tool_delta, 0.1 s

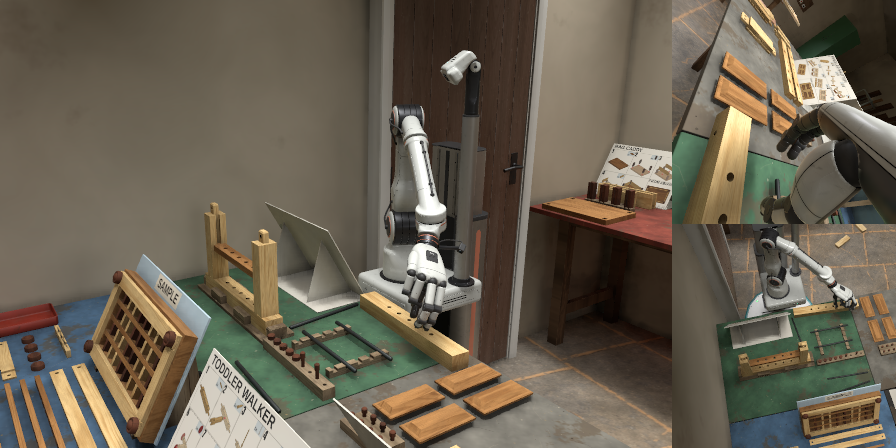R 222 724 1540, -33 93 -17, 11 -14 -98, 72, tips 21 20 177, 34 113 178, 9 113 178, -14 57 94, -30 55 84. Base. Camera 1595, 0 29 96, 100 0 0

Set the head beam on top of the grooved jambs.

R499488495506499516500t500500500m500500500r500500500l500500500 B500500500
